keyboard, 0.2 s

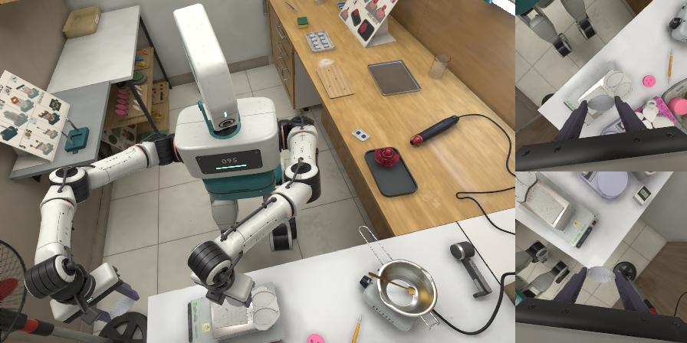R -445 752 160, 0 100 0, -78 0 -63, 68. L -151 767 179, 0 100 0, 93 1 -38, 64. Base. Camera 990, -10 80 59, 99 12 0

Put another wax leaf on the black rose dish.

R> x2 L> d7 r10 s1 e4 x3
